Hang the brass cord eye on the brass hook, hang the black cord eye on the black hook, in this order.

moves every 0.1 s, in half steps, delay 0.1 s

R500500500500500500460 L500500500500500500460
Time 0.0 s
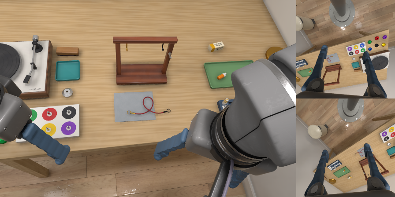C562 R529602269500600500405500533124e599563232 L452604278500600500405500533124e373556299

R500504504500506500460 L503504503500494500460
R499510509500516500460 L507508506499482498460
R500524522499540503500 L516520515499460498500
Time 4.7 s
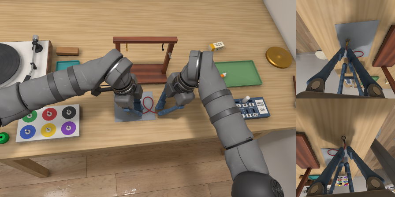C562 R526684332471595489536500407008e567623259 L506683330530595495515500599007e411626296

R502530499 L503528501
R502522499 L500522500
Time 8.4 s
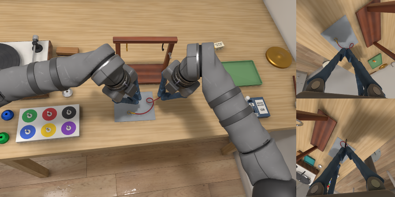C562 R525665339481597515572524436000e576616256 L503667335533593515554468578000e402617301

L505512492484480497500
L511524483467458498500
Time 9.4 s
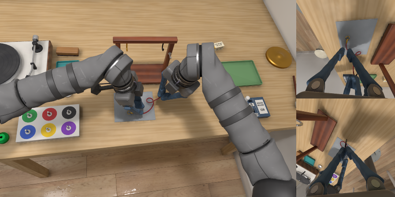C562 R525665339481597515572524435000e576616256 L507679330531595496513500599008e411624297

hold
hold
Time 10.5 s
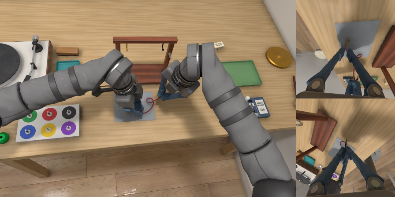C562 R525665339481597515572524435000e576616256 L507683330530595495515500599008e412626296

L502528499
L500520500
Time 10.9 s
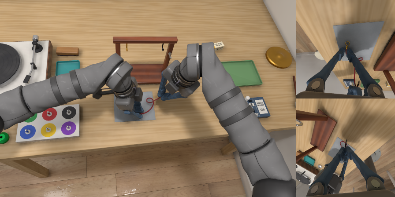C562 R525665339481597515572524435000e576616256 L507686330531595495515500599008e412628296

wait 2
L500510500500500500495
L500512500
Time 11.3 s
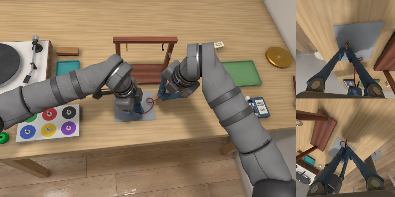C562 R525665339481597515572524435000e576616256 L507686330531595495515500599008e412628296

hold
L500514500
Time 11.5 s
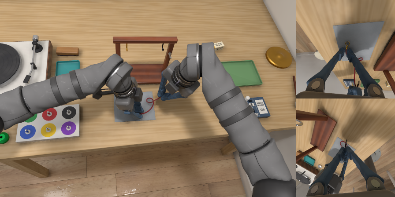C562 R525665339481597515572524435000e576616256 L507686330531595495515500599001e412628296

L497514499
hold
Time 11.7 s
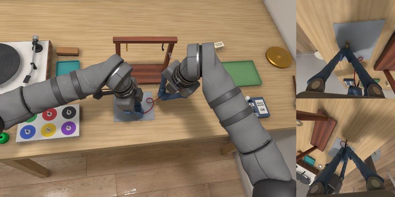C562 R525665339481597515572524435000e576616256 L507687330531595495516500599000e412628295

hold
hold
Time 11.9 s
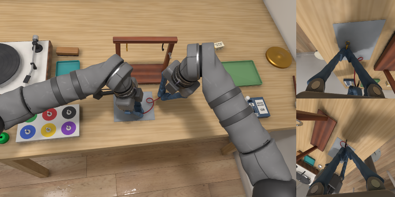C562 R525665339481597515572524435000e576616256 L507687330531595496516500599000e412628295

hold
L496508500
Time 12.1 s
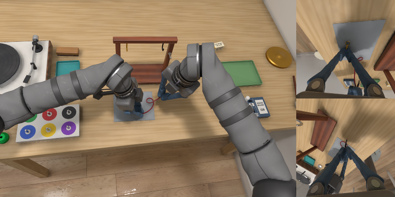C562 R525665339481597515572524435000e576616256 L507687330531595496516500599000e412628295

L497502499
L497490499502504499500
L498472501506508500500
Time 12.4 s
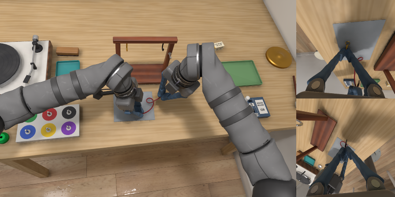C562 R525665339481597515572524435000e576616256 L507686330531595496516500599000e412628296

L498450505516520498500
L495430510527532498500
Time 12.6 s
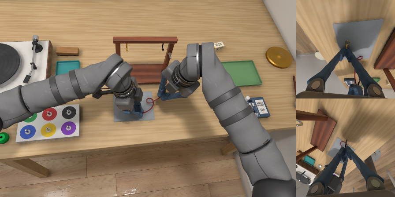C562 R525665339481597515572524435000e576616256 L507682330531595498521495598000e411626296

R500498500502498499500 L488418519538548498500
R500492504506494498500 L481412529547562499500
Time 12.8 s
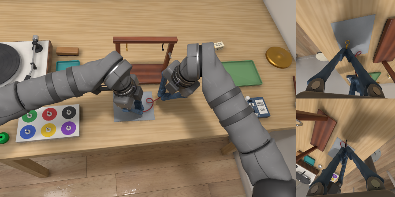C562 R525665339481597515573525436000e576616256 L506676332532595504534484593000e408623298

R498476511514484492500 L474410538555572503500
R498458522525470486500 L469412542560578505500
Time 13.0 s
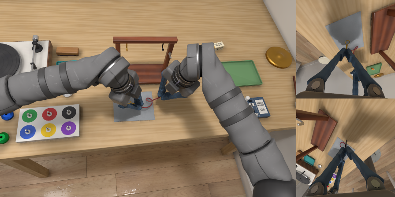C562 R525664340481597517575525438000e576616256 L504670334533594510547474585000e404619301

R494434536538454477500 L466412545562580511500
R494416547548442469500 L466414545563580515500
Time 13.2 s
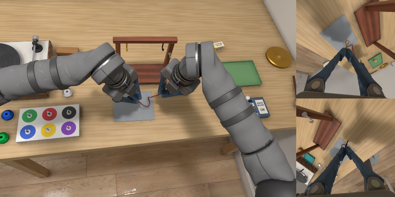C562 R525660342484596523582526449000e577614256 L502663337534592519564462567000e400613303

R493404554552436463500 L466414545563578519500
R493402554553436459500 L466414547563576521500
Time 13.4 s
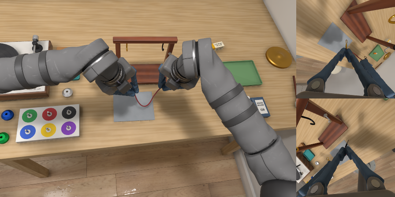C562 R525651347489592537593522472000e578610256 L499655342535589529581455538000e396608304

R493412554545444461500e512442508 L466414547562572523500
R493430550535458468500e506448511 L466418547559568525500
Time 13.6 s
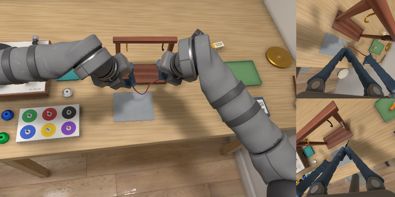C562 R524645350492589545598516486000e579606257 L497650345536586535587455520000e391602305

R495452543522474479500 L472430545549556522500
R496472534513486489500 L478446543539542519500
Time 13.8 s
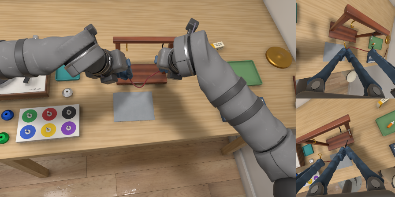C562 R524641354494586551599509496000e580602258 L494644349538583542591460498000e388597306

R498486522 L486466535524526512500
R499494513 L490480530
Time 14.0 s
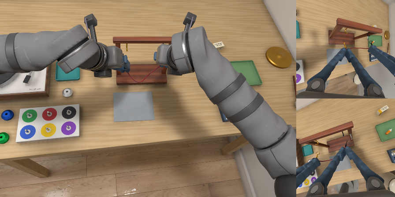C562 R523639356494585553600507499000e579601259 L493640352538580546592465484000e386594306

L495490521505504502500
R499500503
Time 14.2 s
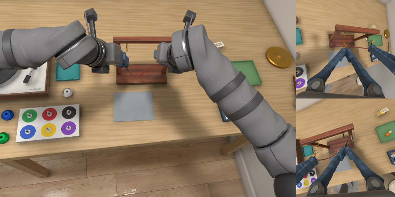C562 R523639357494585553600507499000e579601259 L492639354538580546592466483000e386594306

hold
hold
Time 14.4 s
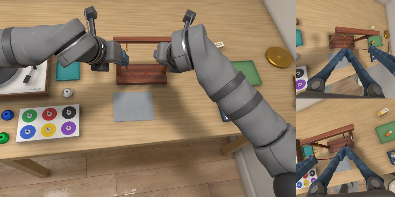C562 R523639357494585553600507499000e579601259 L492639354538580547592466483000e386594306

hold
L500500500
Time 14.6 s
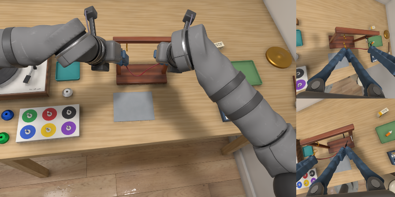C562 R523639357494584553600507499000e579601259 L492639354538580547592466483000e386594306

hold
hold
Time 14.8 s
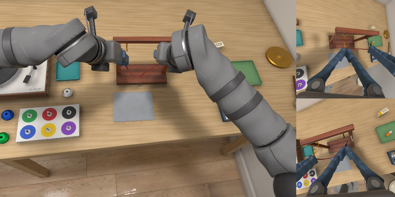C562 R523639357494584553600507499000e579601259 L492639354538580547592466483000e386594306

hold
hold
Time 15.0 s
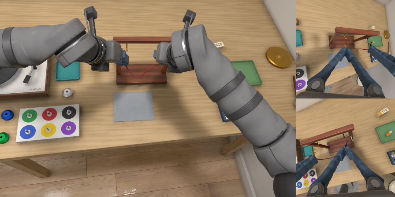C562 R523639357494584553600507499000e579601259 L492639354538580547592466483000e386594306

hold
hold
